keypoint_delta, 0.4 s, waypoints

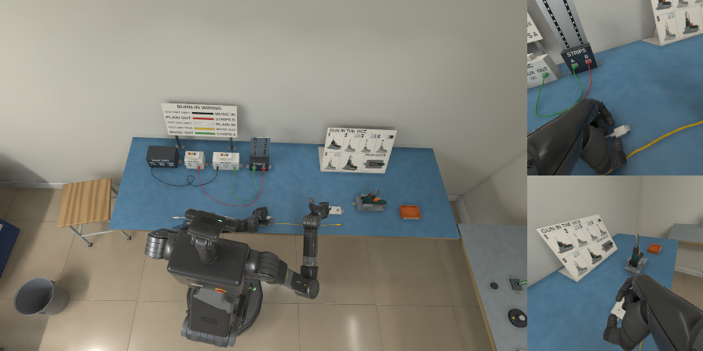R 370 1539 691, -17 76 62, 97 1 25, 14, tips 18 27 107, 17 67 108, 7 44 74, -10 41 66, -21 39 59. L 111 1711 671, 41 91 1, 1 0 -100, 13, tips 17 -27 107, 17 -68 108, 7 -44 74, -10 -40 66, -22 -39 59. Base. Camera 1710, 5 87 49, 100 -5 0

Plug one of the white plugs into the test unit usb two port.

R500500500495499498503499501t500500500i500500500m500500499r500500500l500500500 L499503500501500508501500493t500495500i500505500m500500500r500499499l501500500 B500500500
